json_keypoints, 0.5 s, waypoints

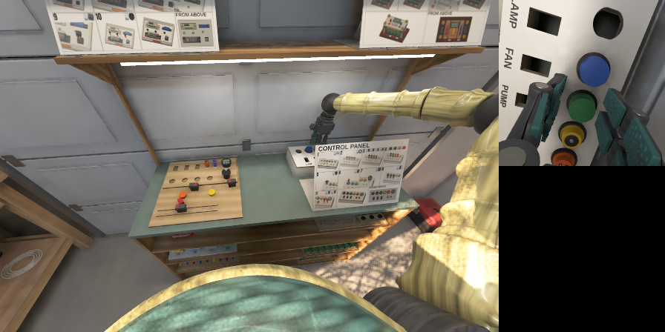R 800 -512 969, 1 0 -100, 100 -7 1, 47. Base. Head -10 44. Camera 131 -16 1519, 71 -12 -69, -17 -98 0
{"arm": {"points": [798.9, -512.6, 1088.7, 766.6, -509.8, 968.4, 833.3, -514.7, 969.0]}, "base": [0.0, 0.0, 0.000], "head": [-0.174, 0.767]}

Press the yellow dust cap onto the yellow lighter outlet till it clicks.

{"arm": {"points": [754.9, -329.6, 1092.1, 719.8, -325.9, 972.1, 790.5, -331.0, 972.2]}, "base": [-0.1, 0.0, 0.000]}
